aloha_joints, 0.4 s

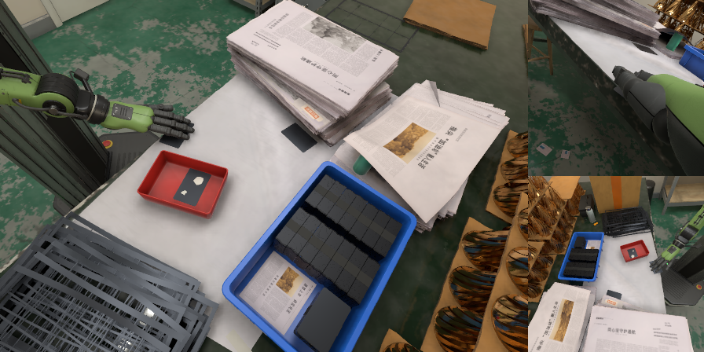R joints -43 6 111 -18 18, 262 -173 720, 23 14 -96, 96 -17 20, 30, tips 55 104 75, 27 143 97, 4 153 102, -18 145 97. Torso joints 743. Camera 424 -678 1312, 15 49 -86, 98 -16 7
[-0.745, 0.096, 1.933, -0.321, 0.317, 0.31, 0.055, 0.104, 0.075, 0.027, 0.143, 0.097, 0.004, 0.153, 0.102, -0.018, 0.145, 0.097, 0.743]

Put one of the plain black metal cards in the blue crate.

[-0.759, 0.076, 1.961, -0.214, 0.303, 0.28, 0.055, 0.104, 0.075, 0.027, 0.143, 0.097, 0.005, 0.150, 0.107, -0.018, 0.138, 0.104, 0.743]
